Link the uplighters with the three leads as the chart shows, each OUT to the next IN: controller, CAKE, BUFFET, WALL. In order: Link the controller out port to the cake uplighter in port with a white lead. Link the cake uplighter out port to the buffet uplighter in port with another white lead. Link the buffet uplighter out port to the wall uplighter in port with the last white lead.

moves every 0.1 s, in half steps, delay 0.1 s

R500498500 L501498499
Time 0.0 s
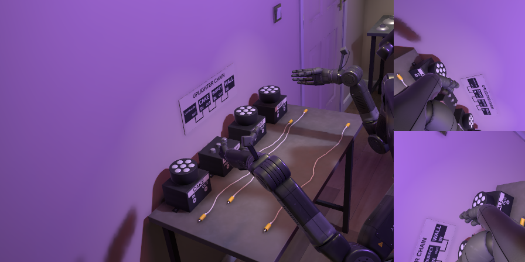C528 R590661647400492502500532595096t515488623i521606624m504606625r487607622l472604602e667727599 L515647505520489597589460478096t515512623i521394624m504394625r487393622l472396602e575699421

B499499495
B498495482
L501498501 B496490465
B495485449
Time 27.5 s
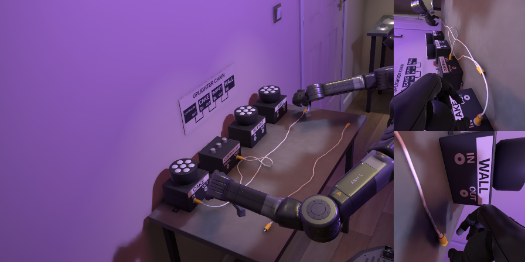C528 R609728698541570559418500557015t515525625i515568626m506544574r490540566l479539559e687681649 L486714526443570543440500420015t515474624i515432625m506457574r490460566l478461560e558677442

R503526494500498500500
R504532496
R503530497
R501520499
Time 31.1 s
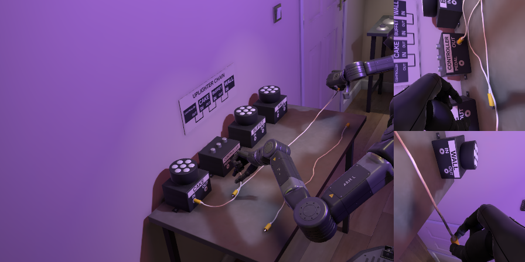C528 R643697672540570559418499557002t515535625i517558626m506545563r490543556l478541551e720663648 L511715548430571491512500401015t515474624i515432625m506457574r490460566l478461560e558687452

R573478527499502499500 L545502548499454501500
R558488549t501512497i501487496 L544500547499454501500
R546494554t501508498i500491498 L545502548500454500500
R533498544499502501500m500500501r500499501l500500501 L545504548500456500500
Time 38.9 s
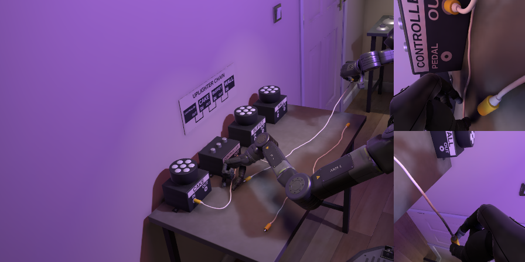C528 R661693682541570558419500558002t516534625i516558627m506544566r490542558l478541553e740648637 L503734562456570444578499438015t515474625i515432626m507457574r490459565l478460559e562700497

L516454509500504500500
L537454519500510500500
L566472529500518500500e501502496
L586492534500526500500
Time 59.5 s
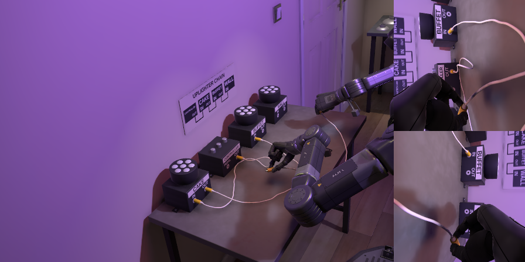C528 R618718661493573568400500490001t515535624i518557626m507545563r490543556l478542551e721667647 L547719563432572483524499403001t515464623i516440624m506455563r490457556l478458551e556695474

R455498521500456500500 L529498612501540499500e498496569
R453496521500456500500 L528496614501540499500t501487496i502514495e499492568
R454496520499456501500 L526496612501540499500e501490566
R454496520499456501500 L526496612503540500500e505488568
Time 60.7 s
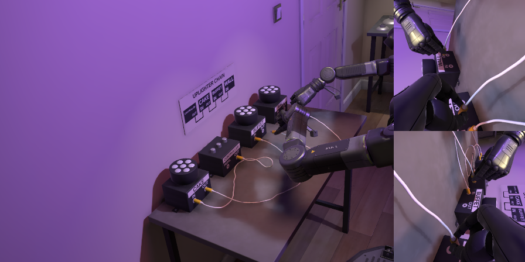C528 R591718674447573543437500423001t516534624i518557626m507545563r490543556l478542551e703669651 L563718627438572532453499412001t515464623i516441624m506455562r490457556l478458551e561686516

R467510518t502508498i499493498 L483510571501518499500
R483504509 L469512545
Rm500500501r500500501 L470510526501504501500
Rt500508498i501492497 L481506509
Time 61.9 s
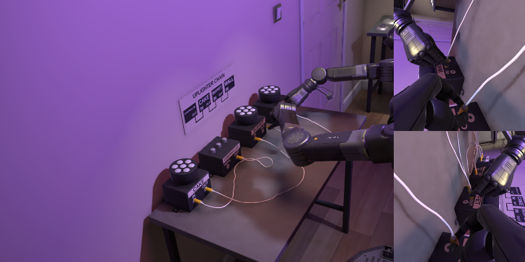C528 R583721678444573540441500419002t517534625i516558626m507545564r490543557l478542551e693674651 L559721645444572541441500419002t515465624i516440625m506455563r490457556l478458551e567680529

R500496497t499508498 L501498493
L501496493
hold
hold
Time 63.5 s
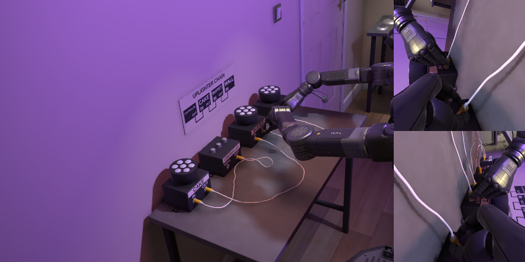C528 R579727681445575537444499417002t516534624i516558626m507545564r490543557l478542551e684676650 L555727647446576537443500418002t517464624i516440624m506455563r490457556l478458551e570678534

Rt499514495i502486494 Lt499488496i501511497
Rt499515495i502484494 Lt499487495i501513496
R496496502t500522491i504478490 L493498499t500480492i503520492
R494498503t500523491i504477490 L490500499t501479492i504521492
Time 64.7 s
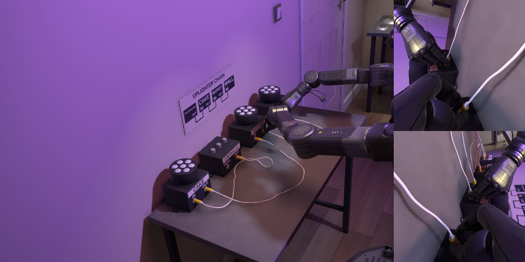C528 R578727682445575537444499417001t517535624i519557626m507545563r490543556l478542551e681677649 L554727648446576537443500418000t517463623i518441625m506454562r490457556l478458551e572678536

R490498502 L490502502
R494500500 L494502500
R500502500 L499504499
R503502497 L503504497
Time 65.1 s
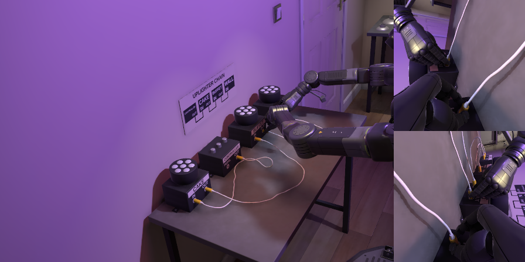C528 R578727682445575537444499417001t517535624i519557626m507545563r490543556l478542551e681677649 L554727649446576537443500418000t517463623i518441625m506454562r490457556l478458551e572678536

R503500494 L504502496
R503500494 L506502497
R503500494
hold
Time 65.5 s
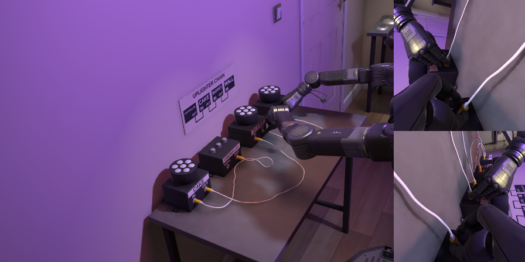C528 R578727682445574537443499418001t516535624i519557626m507545563r490543556l478542551e683677650 L554727648446576537444500417000t516463623i518441625m506454562r490457556l478458551e571678535

L504500496
Rt502523491
hold
Rt502518494i501481492 Lt502484494i501516494
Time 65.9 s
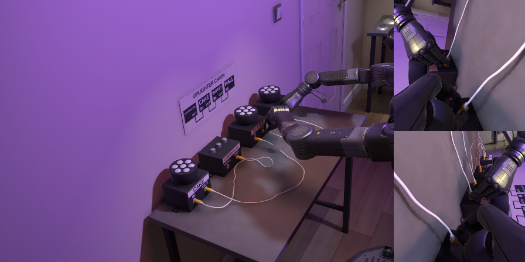C528 R578727682445574537443499418001t515535624i519557626m507545563r490543556l478542551e683677650 L554727648446575537444500417000t516463623i518441625m506454562r490457556l478458551e571678535

Rt501506498i500494498 L503500497t501494498i500505498
R500498497t500499500i500501500 L501500499t500501500i500499500
Rt500499500i500501500 Lt500501500i501499500
R500494497t500498500i500502500 L501496499t500501500i501498500
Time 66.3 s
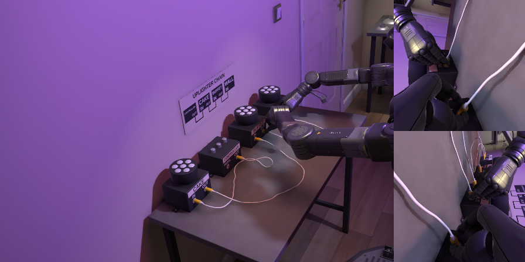C528 R578727682445574537443499418003t515533624i518559626m507545563r490543556l478542551e683677650 L554728648446576537444499417003t515465623i517440625m506454562r490457556l478458551e571678535

R503486497t500498500i500502500 L504486496t500501500i500498500
R510474493t500495500i499507500m500500502r500499501l500499501 L510474493t501506500i500494500m500501502r500501501l500501501
R525456482t500492500i498508499m500499506r500500503 L523458481t500508500i498495500m500502506r500501502
R541444470t500499500i498502499r500499504l501498505 L540444466t500506501m500502507r500502506l501502505
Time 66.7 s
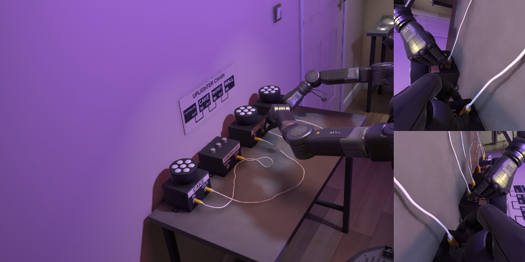C528 R579725681445575537444499417009t515530624i518563626m507545564r490543557l478541551e684676650 L555725648446576537444499417009t516469624i517436625m506455563r490458556l478459551e570677535

R567436467t500496500i498504499m499500506r500497505l501499504 L555436444t499508501i498493501m500501507r500501504l501501503e453480451
R585434467t500492500i499508500m499500506r500498506l501498504 L560434427t500512501i499488501m500500506l500501503
R600432475t500486500i499514500m500500502r500500504l500500504e602452499 L555434415t500512500i499487500r500502503l500501504
R600432481i499512500m500500502r500501503l500500504 L548432411t500509500m500500503r500502503
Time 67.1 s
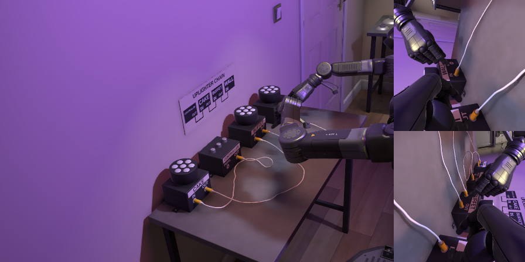C528 R592713675445574538443500418019t515523624i516571625m506544572r490540563l479539556e699670651 L565714638446575537443500418024t515480625i515426626m506457572r490459561l478460555e562674526

R593436488m500500502r500500502 L541436412r500501503l501500504
R580442490 L534442422i500499500r500500502
R561456494 L526456443
R541470494 L516472463r500499501
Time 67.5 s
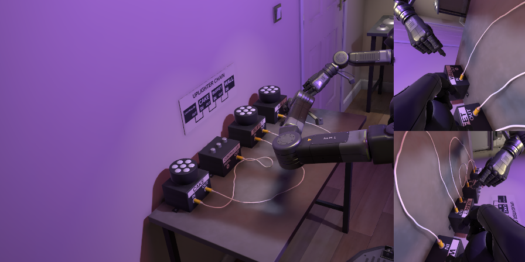C528 R608702673445574538443500418033t515514624i515580625m506544574r490541565l479539559e716662649 L572702622446575537444500417034t515487625i515420625m506457574r490461565l479461560e554671515

R520486497 L508488480r500499501
hold
hold
hold
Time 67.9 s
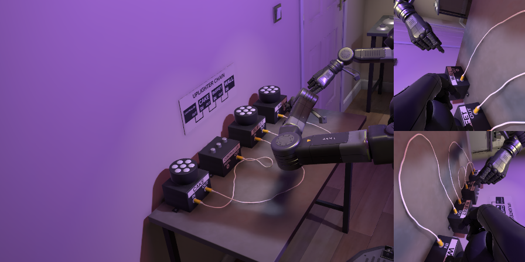C528 R612700673445574537444499417033t515514624i515580625m506544574r490540566l479539560e721659647 L574700619446576537444500417034t515487625i515420625m506457574r490460566l479461560e553670512

hold
hold
hold
hold
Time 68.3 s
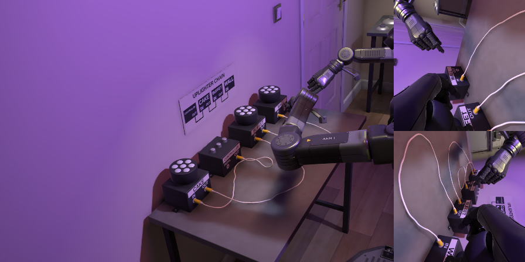C528 R612700673445574537444499417033t515514624i515580625m506544574r490540566l479539560e721659647 L574700619446576537444499417034t515487625i515420625m506457574r490460566l479461560e553670512

hold
hold
hold
hold
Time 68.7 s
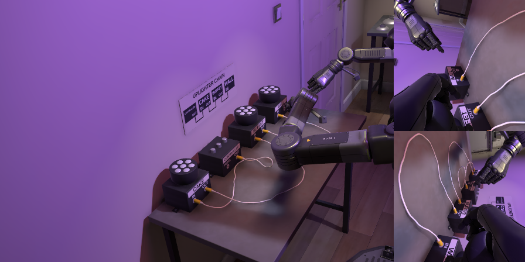C528 R612700673445574537444499417033t515514624i515580625m506544574r490540566l479539560e721659647 L574700619446576537444499417034t515487625i515420625m506457574r490460566l479461560e553670512

done
